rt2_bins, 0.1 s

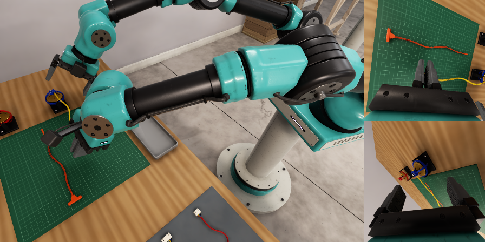R 941 -101 946, 64 6 -77, -77 9 -63, 94. L 912 137 913, 56 4 -83, 38 -90 22, 6. Camera 776 469 1351, -24 -62 -75, -95 29 6

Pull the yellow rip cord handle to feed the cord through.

0 128 128 128 128 128 128 0 129 128 128 128 128 128 255
